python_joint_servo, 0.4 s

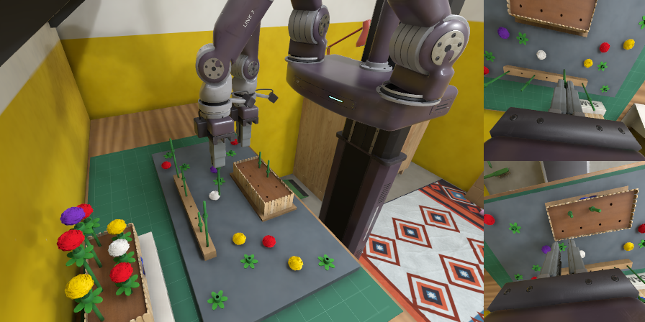R joints -20 29 31 114 4 5 17, 341 -84 173, 1 1 -100, 1 100 1, 18. L joints -18 38 21 86 0 34 17, 477 52 223, 1 0 -100, 2 100 0, 5. Torso joints 873. Base. Camera 643 526 564, -36 -74 -57, -90 44 0
right.servo_j([-0.352, 0.508, 0.536, 1.991, 0.072, 0.094, 0.290])
right.gripper.move(0.018)
left.servo_j([-0.318, 0.665, 0.372, 1.498, 0.001, 0.594, 0.300])
left.gripper.move(0.005)
torso.move(0.873)
base.move(0.000, 0.000, 0.000)

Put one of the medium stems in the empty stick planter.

right.servo_j([-0.211, 0.617, 0.516, 1.636, 0.005, 0.364, 0.218])
left.servo_j([-0.363, 0.492, 0.431, 1.921, 0.007, 0.300, 0.339])
left.gripper.move(0.000)
torso.move(0.881)
